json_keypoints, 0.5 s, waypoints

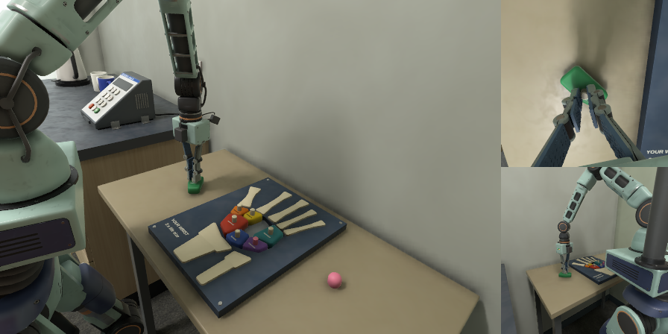R 387 265 51, 0 0 -100, 45 -89 0, 12. Base. Camera 152 -527 516, 43 77 -47, 89 -46 5
{"arm": {"points": [386.8, 265.1, 171.2, 380.3, 279.0, 51.2, 394.5, 250.6, 51.3]}, "base": [0.0, 0.0, 0.000]}

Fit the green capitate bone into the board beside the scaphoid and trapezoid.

{"arm": {"points": [398.3, 227.1, 231.3, 394.0, 239.1, 111.2, 402.8, 213.5, 111.4]}, "base": [-0.1, -0.2, 0.000]}
